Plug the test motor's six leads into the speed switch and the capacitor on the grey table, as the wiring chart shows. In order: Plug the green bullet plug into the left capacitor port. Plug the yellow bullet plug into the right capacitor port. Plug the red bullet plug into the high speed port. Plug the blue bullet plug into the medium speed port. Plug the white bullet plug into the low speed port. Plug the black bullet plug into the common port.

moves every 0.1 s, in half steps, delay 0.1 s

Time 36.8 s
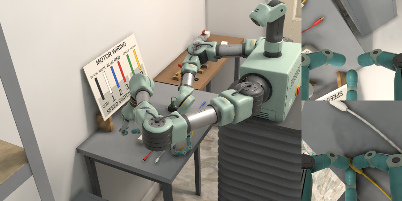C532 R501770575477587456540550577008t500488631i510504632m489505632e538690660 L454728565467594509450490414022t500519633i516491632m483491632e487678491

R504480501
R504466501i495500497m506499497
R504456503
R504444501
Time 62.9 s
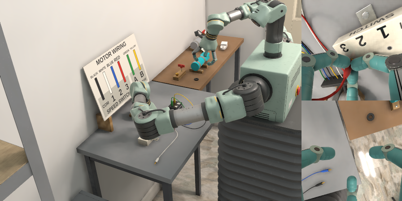C532 R548724709477594525596517523060t500463639i533519640m467519639e628663718 L475762621514596524451527418005t500507629i511495631m489495631e478701537

L504492501476500514500m498499500
L504490503473498516500
L506488503473500516500t500503501i499500500m500499500
L504490503473500516500t500504502i499500501m500499501
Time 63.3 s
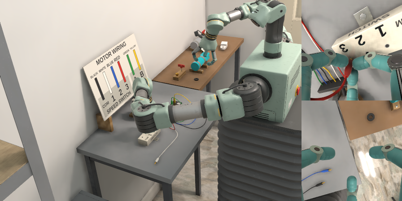C532 R548724709477594525596517523060t500463639i533519640m467519639e628663718 L475761621507599512449514415011t500510630i514493631m487494632e477697543

Lt500504502
L502496498489500506500t500503502i500499501m499499501
hold
Lt500497501i496501500m504501500
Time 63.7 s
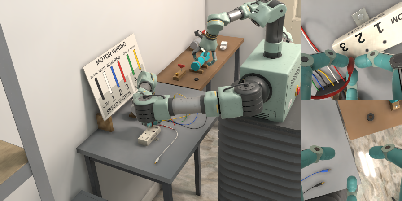C532 R548724709477594525596517523060t500463639i533519640m467519639e628663718 L475760621500600500449500414014t500515632i513493632m487493632e478693551

Lt500495500i496502500m504502500
Lt500495500i496503500m505502500
Lt500495500i501500500m500500499
Lt500501500i499500499m501500499
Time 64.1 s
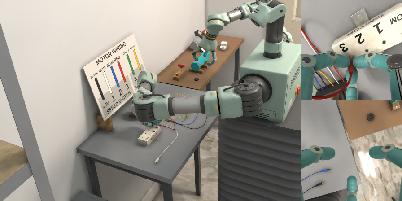C532 R548724709477594525596517523060t500463639i533519640m467519639e628663718 L475760621500600500449500414007t500511632i511494633m489494633e478692551

L500498498t500493495i489506492m511506492
Lt500487489i480511483m520511483
Lt500482485i476514476m524514476
hold
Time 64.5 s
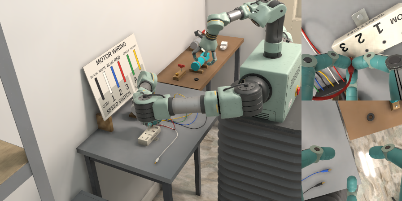C532 R548724709477594525596517523060t500463639i533519640m467519639e628663718 L475760621500600500449500414004t500509632i510495632m491495632e478692551

hold
hold
L501502496
L501508496
L501516496
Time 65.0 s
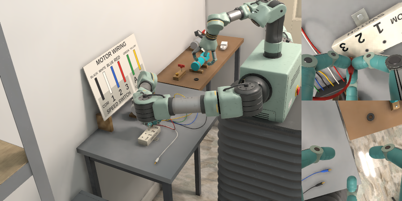C532 R548724709477594525596517523060t500463639i533519640m467519639e628663718 L475760621500600500449500414004t500509632i510495632m490495632e478692551

L501522496
L501526496
L501530496
hold
